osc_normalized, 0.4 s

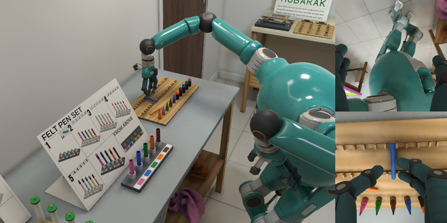R 562 -414 65, 0 1 -100, -54 -84 0, 21, tips 0 -21 145, 12 16 147, -12 19 146. L 248 320 210, -34 -24 -91, 60 -80 -1, 126, tips 0 75 145, 12 -74 147, -12 -74 147. Base. Camera 628 976 888, -9 -82 -56, -99 11 0

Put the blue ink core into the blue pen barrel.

[-0.019, -0.014, -0.173, -0.014, 0.001, -0.015, 0.73, 0.000, 0.007, 0.002, 0.000, 0.000, 0.000, 0.000, -0.006, -0.002, 0.000, 0.000, 0.000, 0.000, 0.000, 0.000, -1.00, 0.000, 0.000, 0.000, 0.000, 0.000, 0.000, 0.000, 0.000, 0.000, 0.000, 0.000, 0.000]
